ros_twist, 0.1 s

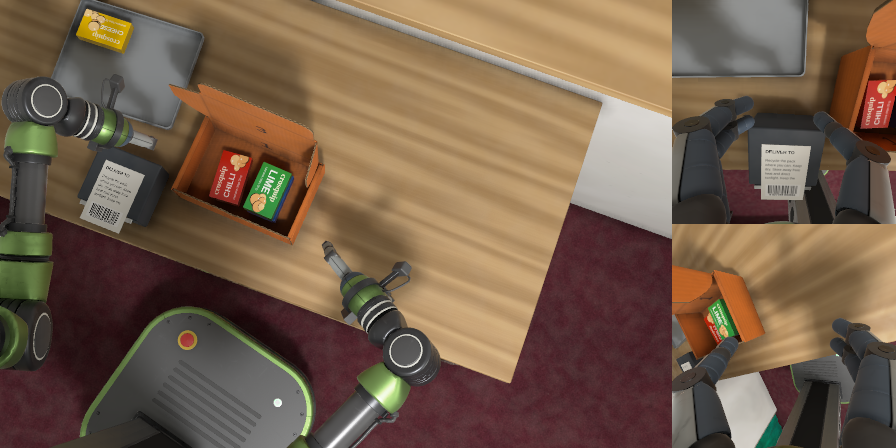R 457 -131 914, 29 38 -88, -12 -90 -42, 104, tips 0 -61 145, 12 60 147, -12 60 147. L 443 334 895, 21 3 -98, 19 -98 1, 66, tips 0 42 145, 12 -41 146, -12 -41 146. Base. Camera 326 -180 2309, 13 8 -99, 56 -83 0

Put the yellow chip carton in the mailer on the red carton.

right_twist: {linear: {x: 0.000, y: 0.000, z: 0.000}, angular: {x: 0.00, y: 0.00, z: 0.00}}
right_gripper: {position: 0.105}
right_thumb: {thumb_x: 0.000, thumb_y: 0.000, thumb_z: 0.000}
right_index: {index_x: 0.000, index_y: 0.000, index_z: 0.000}
right_middle: {middle_x: 0.000, middle_y: 0.000, middle_z: 0.000}
left_twist: {linear: {x: 0.066, y: 0.126, z: -0.004}, angular: {x: 0.01, y: -0.01, z: 1.02}}
left_gripper: {position: 0.067}
left_thumb: {thumb_x: 0.000, thumb_y: 0.000, thumb_z: 0.000}
left_index: {index_x: 0.000, index_y: 0.000, index_z: 0.000}
left_middle: {middle_x: 0.000, middle_y: 0.000, middle_z: 0.000}
cmd_vel: {linear: {x: 0.000, y: 0.000}, angular: {z: 0.00}}
